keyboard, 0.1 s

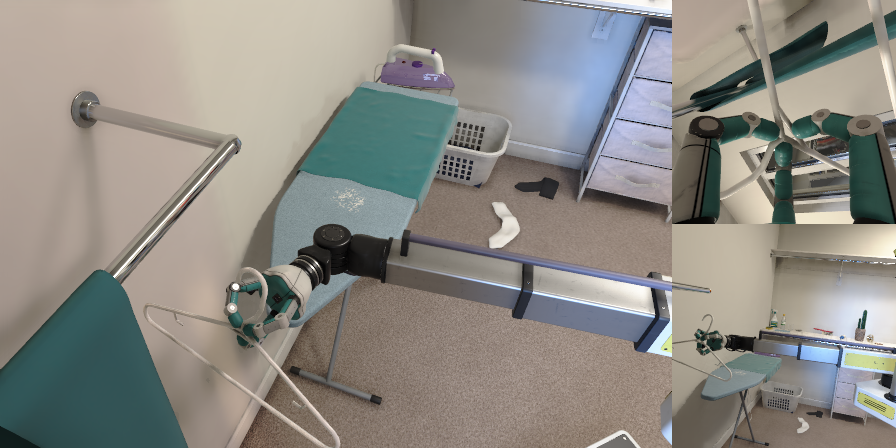R -156 661 433, -56 -14 -81, 64 54 -54, 13, tips 0 -14 129, 16 8 129, -11 6 128. Camera 1906, -1 71 71, 100 2 0

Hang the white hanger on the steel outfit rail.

> r9 x13 index 0 0 -2 middle 1 2 1
